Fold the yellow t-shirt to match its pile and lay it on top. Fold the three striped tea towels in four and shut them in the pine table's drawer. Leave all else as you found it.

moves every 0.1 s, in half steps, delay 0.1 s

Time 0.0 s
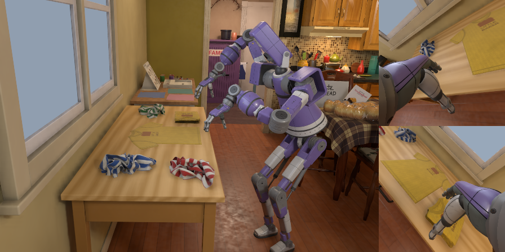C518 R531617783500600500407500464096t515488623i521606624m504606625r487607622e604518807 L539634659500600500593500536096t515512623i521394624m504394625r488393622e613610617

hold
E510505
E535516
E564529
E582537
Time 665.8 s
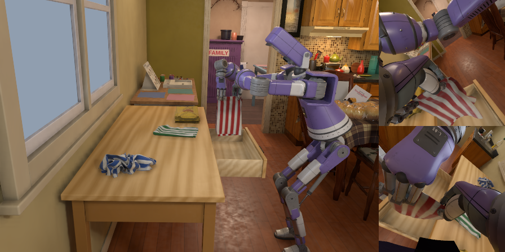C518 R558616763500598520498520402002t516542622i521558625m504559624r487556622e610594811 L585616763500598520505520402001t516456621i520440624m504441624r487442621e594575656

R502562522508500500500 L502562522508500500500
R502560516506500500500i500492497 L500562518506500500500
R500552510504500500500 L500552510506498500500
R500540506 L500540506
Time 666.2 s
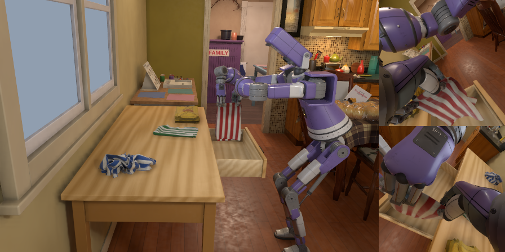C518 R558629767500597525498525403002t516542622i521558625m504559624r487555621e615599814 L585629768500597525505525403001t516456621i520440624m504441624r487443621e593585659

R500520502502500500500t501510496 L500520502502500500500
hold
hold
hold
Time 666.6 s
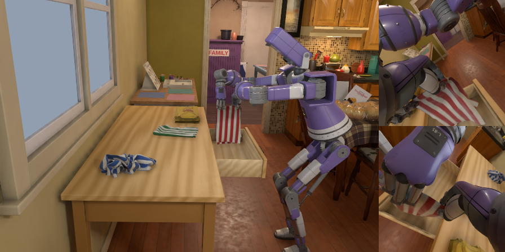C518 R558632768500597526498526403002t516542622i521558624m504559624r487555621e615600814 L585632768500597526505526404001t516456621i520440624m504441624r487443621e594587659

hold
R500500500
hold
hold
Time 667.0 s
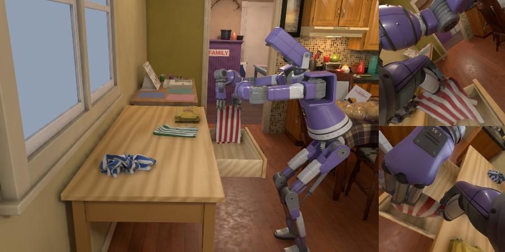C518 R558632768500597526498526403002t516542622i521558624m504559624r487555621e615600814 L585632768500597526505526404001t516456621i520440624m504441624r487443621e594587659

hold
hold
hold
hold
hold
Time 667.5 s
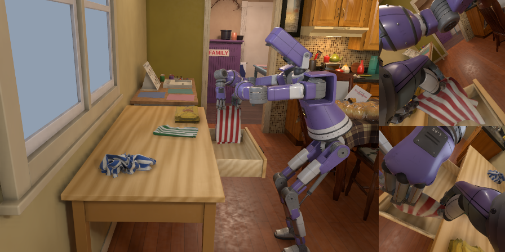C518 R558632768500597526498526403002t516542622i521558624m504559624r487555621e615600814 L585632768500597526505526404001t516456621i520440624m504441624r487443621e594587659

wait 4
R498510498 L498510498
R496522494 L496522492
R496530482 L496530480
R497530468 L497530468500500502500
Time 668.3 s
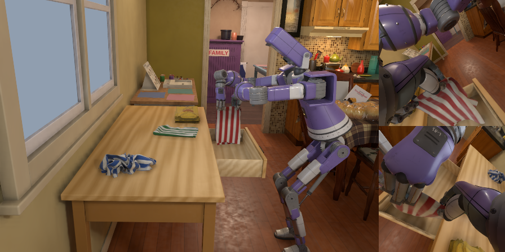C518 R558634767500597526498526403002t516542622i521558624m504559624r487555621e615601814 L585634768500597526505526404001t516456621i520440624m504441624r487443621e594588658

R499522456 L499522456
R499512448 L499512448e509498452
R501506444 L501504444
R501504444 L501502444
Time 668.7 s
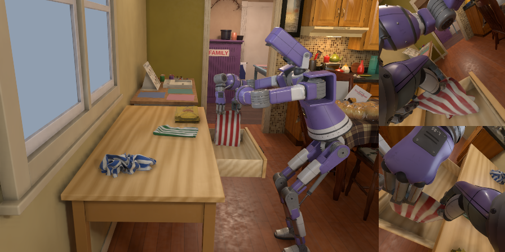C518 R557639758500597526498526403002t516542622i521558624m504559624r487555621e612604808 L584638758499597526505526404001t516456621i520440624m504441624r487443621e596589648

R501504442 L501504444
R501502446 L501504446
R501506446 L501508446
R501512446 L501512446
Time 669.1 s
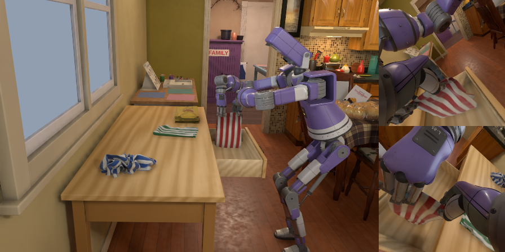C518 R558639746500597526498526403002t516542622i521558624m504559624r487555621e608605802 L585639747499597526505526404001t516456621i520440624m504441624r487443621e599590637

R501522448 L501522448
R501530454502500500500 L501530452502500500500e523514458
R501536458 L501536458e523516462
R501538460502500502500 L501540462502500498500e521518470
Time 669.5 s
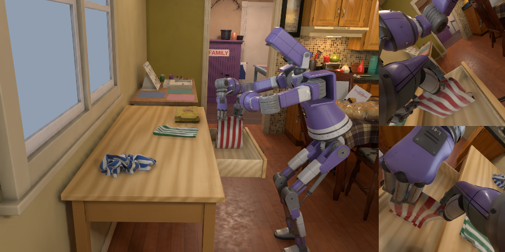C518 R558643737500596527498527404002t516542622i521558624m504559624r487555621e606607797 L585643737499596527505527404001t516456621i520440624m504441624r487443621e603593630

R501542464 L501542464502500498500
R501544464502500500500 L501544464502500500500
R501542464502500500500 L501542464
R501542464 L501542464502500500500
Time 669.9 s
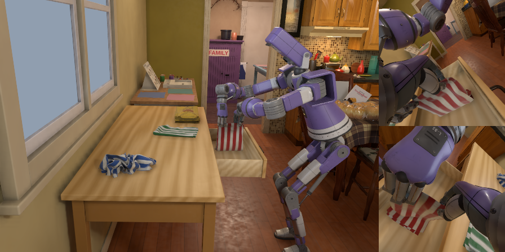C518 R558653728500596528498528404002t516542622i521558624m504559624r487555621e604612790 L585653729499596528505528404001t516456621i520440624m504441624r487443621e609598623

R501544464502500500500 L501544462
R501542464 L501542464
R501542464e496510472 L499542464
R503544464 L501544464502500500500
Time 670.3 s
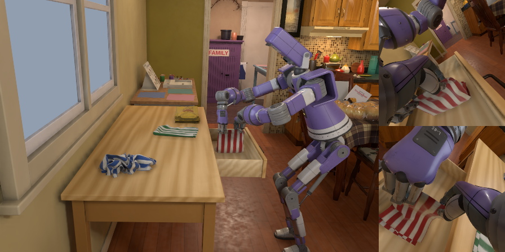C518 R558662721500596530498530404002t516542622i521558624m504559624r487555621e604615783 L585661721499596529505529405001t516456621i520440624m504441624r487443621e614604619

R501542466502500502500 L501544466
R501544466 L501544466
R501542466 L499544466
R501544466 L501544466
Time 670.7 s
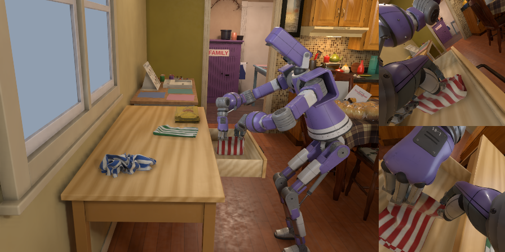C518 R558671714499595531498531405002t516542622i521558624m504559624r487555621e604618777 L585670714499595530505530405001t516456621i520440624m504441624r487443621e620610616

R501542464 L501544464
R501542464 L501542464e522518490
R501542464 L501542464e520518492
R501544466 L499542464e520518494
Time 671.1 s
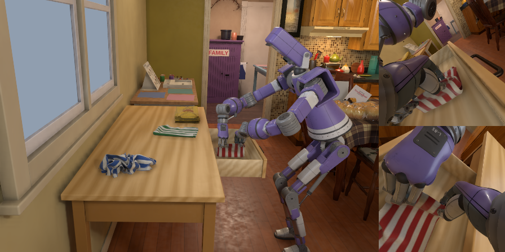C518 R558679707499595531498531405002t516542622i521558624m504559624r487555621e604621769 L585679707499595530505530405001t516456621i520440624m504441624r487443621e625614614

R501542464 L501542464e522520494
R501540462 L501540464e522518496
R501538460 L501540462e522518496
R501534460 L501536460e520514494
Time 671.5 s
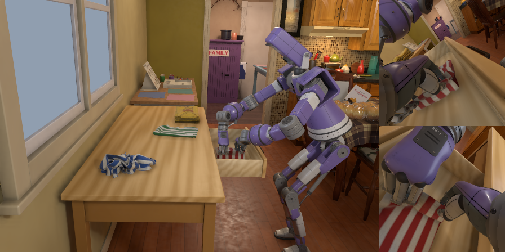C518 R558688699499595531498530405002t516542622i521558624m504559624r487555621e605622759 L585688700499595530505530405001t516456621i520440624m504441624r487443621e629618613

R503530466 L501530464e516512494
R500518474e499492468 L500518474e510506496
R498510486 L500510486e506502498
R498502496 Le502500500
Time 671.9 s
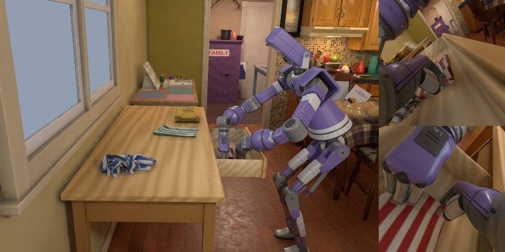C518 R558693693499595531498531405002t516542622i521558624m504559624r487555621e605622752 L585693693499595530505530405001t516456622i520440624m504441624r487443621e632619613

hold
hold
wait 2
R500500498 Lt501494498i500506499
Rt500505499i500495499m500498500r500501500 L502500498t501496499i500504499m500501500
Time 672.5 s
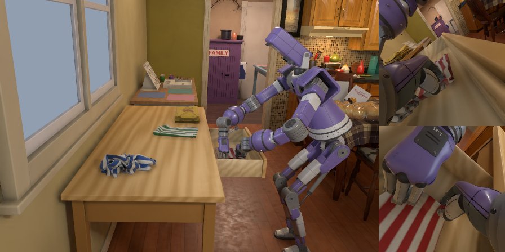C518 R558693692499595530498530405002t516542622i521558624m504559624r487555621e605622752 L585693693499595530505530405001t516456622i520440624m504441624r487443621e632619613

R500498496498500498500t499496501i500501500m500501501r500506501 Lt500497499
R500496494t499489502i500505501m500505501r500509500 L500500494498500500500t500501500i500502500m500500501r500499500
R500496490496500500500i500504501m500503501r500506500 L500500492496502500500t500507502i500499501m500498501r500496500
R500496486494500500500t499487501i500509500m500507500r500508500e494494502 L500496486494502500500t499516502i501492501m500492501r500490500
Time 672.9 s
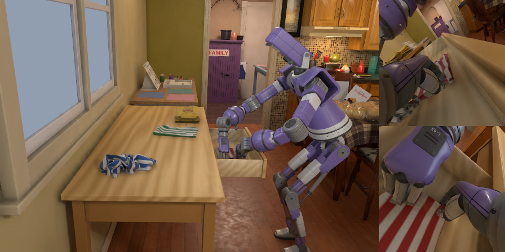C518 R559693691500596529498529404010t515536623i521561625m504562625r487562621e605622751 L585693692499596529505529405002t516458622i520440625m504441625r487442621e632619612

R500494480490500500500t500496501i500502500m500501500r500502500e492490500 L500492478492500500500t499511502i501497501m500497501r500495500
R499488470490500500500t500493501i500506500m500506500r500506500e492486490 L501488468490500500500t500511501i500493500m500493500r500493500
R501484460488500500500t500498500i500502500m500502500r500502500e494486486 L501484462488500500500t500503500i500499500m500499500r500499500
R501474462486500500500t500496500i500505500m500505500r500505500e490484498 L501474462486500500500t500506500i500494500m500494500r500494500
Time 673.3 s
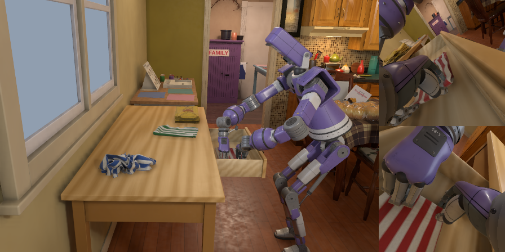C518 R559691686500597523498523403025t515527625i521567625m504567625r487567621e604619750 L586692687500597523505523403022t515472624i521434625m504434625r487434621e632614609

R500464474486500500500t500499500i500501500m500501500r500501500e488482514 L500464472486500500500t500502500i500499500m500499500r500499500
R500454486486500500500t500497500i500502500m500503500r500503500e488484526 L500454484486500500500t500504500i500496500m500496500r500496500
R500448492488500500500i500502500 L500448492488500500500t500502500i500499500m500498500
R500446496490500500500 L498446496490500500500t500502500i500498500
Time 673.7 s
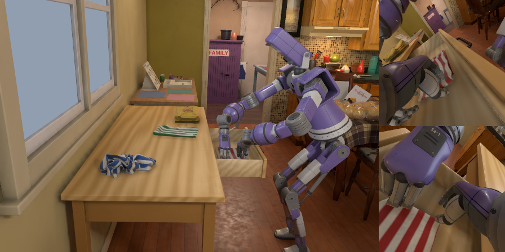C518 R559684681500599514498514401030t515524625i521569625m504570625r487570622e602616754 L586684681499599514505514401030t515475624i521431625m504431625r487430621e632606605

R500448498492500500500 L500448498492500498500t500502500i500499500
R500446502492500500500 L500446500492500498500e492464490
R500446502492500500500 L500446502494500500500
R500448504 L500446504494500500500
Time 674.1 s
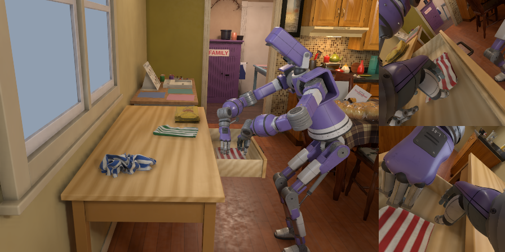C518 R559673680500600508498508400033t515523624i521571625m504571625r487571622e600614760 L586673681500600508505508400033t515477624i521429625m504430626r487429621e631599602

R500446504496500498500t500499500m500501500 L500446504i500499500m500499500r500499500
R500446506496500498500 L500446506496500500500
R500446508496500500500 L500446508496500500500
R500448510496500500500e492476522 L500448510496500500500
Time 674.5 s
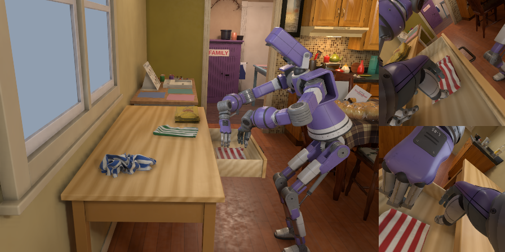C518 R559663681500600505498505400034t515522624i521571625m504572625r487571622e598611763 L586663681500600505505505400034t515478624i521429625m504429626r487428621e631596601

R500448512496500500500i500501500r500501500 L500448512t500501500
R498448514496500500500 L500448514496500500500
R500452514 L500452516
R500458512498500498500 L500458514496502500500
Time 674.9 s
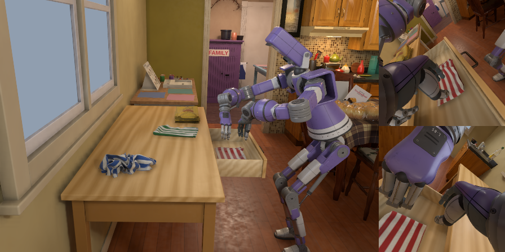C518 R558651684500600502498502400035t515522624i521572625m504572625r487572622e597606768 L586651684500600502505502400035t515478624i521428625m504429626r487428622e629591602

R500470510498500498500 L500470510
L500484506
R500496502
hold
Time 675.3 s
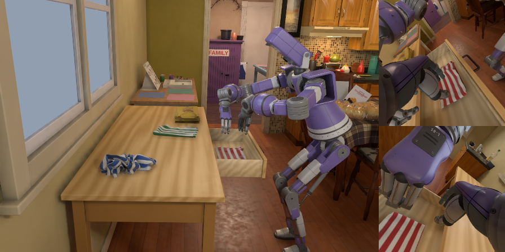C518 R559645685500600501498501400035t515522624i521572625m504572625r487572622e596604770 L586646686500600501504501400035t515478624i521428625m504429626r487428622e627590602

hold
R498494516498504500500 L490494496500494500500
R493486534498510502500 L480486492502490500500m500499500r500499500e500488498
R489478558496516502500t500499500 L466476487502484500500
R487470572496518502500 L458470485502480500500
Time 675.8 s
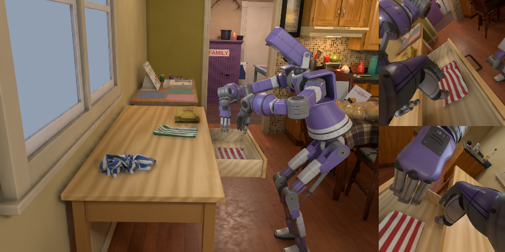C518 R557643691499600499492499400035t515522624i521572625m504572625r487572622e597604777 L582643684500600502511502401035t515478624i521428625m504428626r487427622e628588602

R485468580496520500500e515486574 L454466485504478502500
R485468578496522500500m500501500r500501500 L454466485504478502500i500499500
R485468580496522500500 L454466483502478502500
R485468580496522500500 L452466483502478500500
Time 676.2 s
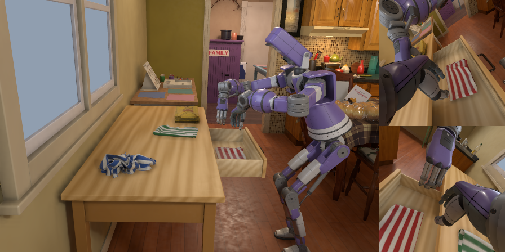C518 R554636708498600496477496403036t515521624i521572625m504572625r487573622e601602792 L572636681498600504526504404036t515478624i521428626m504428626r487427622e627586602

R485468580498522500500 L454468485504478500500
R485468580498522502500 L454468485504478502500t500501500
R485466580496522502500 L454466483502478502500
R485468580496522500500 L452466483502478502500
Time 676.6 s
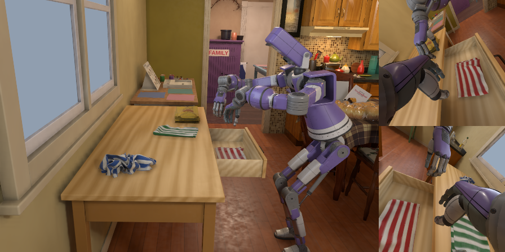C518 R551630722497600495464494407036t515521624i521572625m504573625r487573622e605600801 L564630678497600506539506408036t515479624i521428626m504428626r487427622e627584602

R485468578496520500500e529478551 L454468483504478502500e492482504
R485466580496522502500i500501500 L452468483504476502500
R487466580496522502500 L456466485502478502500
R485468578498520500500 L456466485502478502500
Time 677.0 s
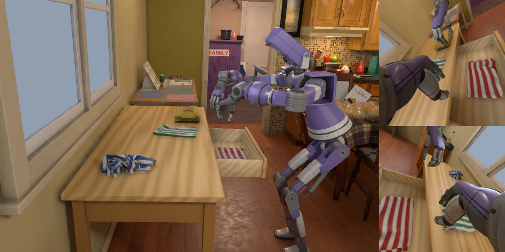C518 R548623738495600492450490414036t515521624i521573625m504573625r487573622e612597812 L554623675495600507554509416037t515479624i521427626m504428626r487427622e625581603

R487474564498516500500 L462474487502482502500
R491482544498512500500 L472482490502486500500
R496490526 L486490494
R498496510500502500500
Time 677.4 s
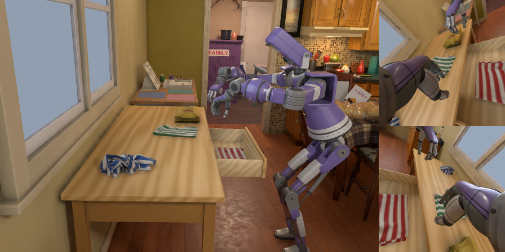C518 R546618750494599491441489420037t515521624i521573625m504573625r487573622e617594819 L547618672494600508563510423037t515479624i521427626m504428626r487427622e623579605

hold
hold
hold
B500502500
B501504500
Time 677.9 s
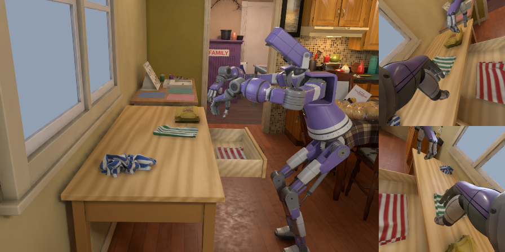C518 R546618751494599491441489420037t515521624i521573625m504573625r487573622e617594818 L547618672494600508563510423037t515479624i521427626m504428626r487427622e623579604

B502507500
B502510500
B502514500
B503517500
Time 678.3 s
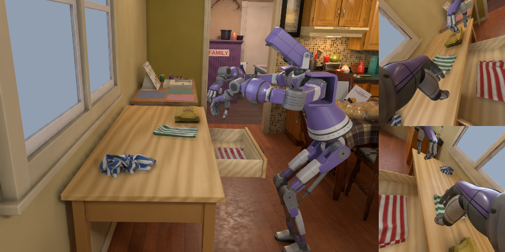C518 R545618747494599491441489420037t515521624i521573625m504573625r487573622e617594815 L547618669494600508563510423037t515479624i521427626m504428626r487427622e622579600

B504520500
B505522499
B505524499
B505527500
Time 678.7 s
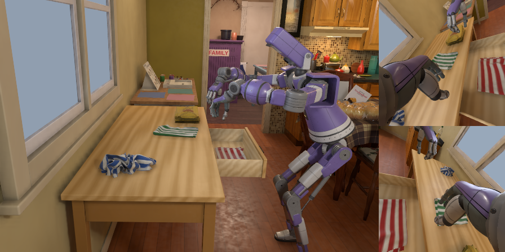C518 R544618738494599491441489420037t515521624i521573625m504573625r487573622e615594806 L545618660494600508563510423037t515479624i521427626m504428626r487427622e620579592

B506530500
R500500496 B506532500
B507534499
B507535500
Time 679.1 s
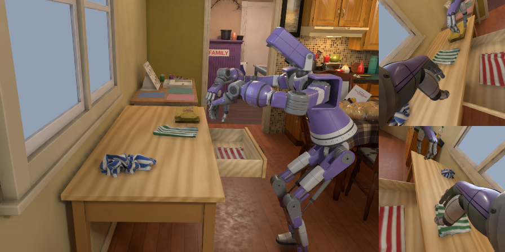C518 R541618725494599491441489420037t515521624i521573625m504573625r487573622e613594793 L543618647494600508563510423037t515479624i521427626m504428626r487427622e618579579

B507537500
B507539500
B508540499
B508540499
